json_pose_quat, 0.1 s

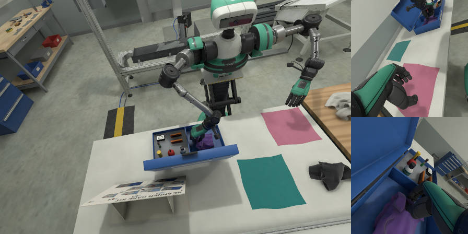R 488 -293 892, 0 -1 -100, -1 -100 1, 0, tips 15 42 122, 21 56 125, 4 56 125, -12 52 122, -28 54 109. L 382 291 988, 0 0 -100, -71 70 0, 44, tips 15 -17 124, 21 -76 125, 4 -76 125, -12 -77 122, -28 -79 109. Base. Camera 974 -364 1781, -62 -4 -78, 12 98 -14
{"right": {"position": [0.488, -0.293, 0.892], "rotation": [0.006, 1.000, -0.005, 0.001], "gripper": 0.000, "thumb": [0.015, 0.042, 0.122], "index": [0.021, 0.056, 0.125], "middle": [0.004, 0.056, 0.125], "ring": [-0.012, 0.052, 0.122], "little": [-0.028, 0.054, 0.109]}, "left": {"position": [0.382, 0.291, 0.988], "rotation": [0.001, 0.384, -0.923, 0.001], "gripper": 0.044, "thumb": [0.015, -0.017, 0.124], "index": [0.021, -0.076, 0.125], "middle": [0.004, -0.076, 0.125], "ring": [-0.012, -0.077, 0.122], "little": [-0.028, -0.079, 0.109]}, "base": [0.000, 0.000, 0.000]}

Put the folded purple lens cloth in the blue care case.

{"right": {"position": [0.488, -0.292, 0.892], "thumb": [0.016, 0.047, 0.120], "index": [0.020, 0.051, 0.123], "middle": [0.004, 0.054, 0.123], "ring": [-0.012, 0.053, 0.122], "little": [-0.028, 0.056, 0.109]}, "left": {"thumb": [0.015, -0.018, 0.124], "middle": [0.004, -0.077, 0.125]}}
